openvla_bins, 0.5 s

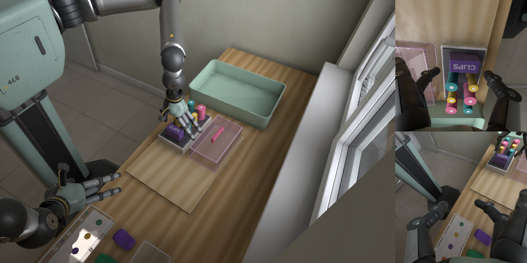R -329 145 735, -4 -20 98, 100 0 4, 52, tips 0 -35 145, 23 103 129, 0 34 146, -23 101 131. L -88 -28 1039, -3 63 77, -83 -45 33, 87, tips 0 55 145, 23 -102 130, 0 -49 147, -23 -102 130. Base. Camera 923, 4 -64 -77

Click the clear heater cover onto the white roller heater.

128 128 128 128 128 128 108 128 128 128 128 128 128 128 128 128 128 128 128 180 127 120 127 130 127 107 128 120 128 128 128 128 128 142 128 128 128 128 128 128 128
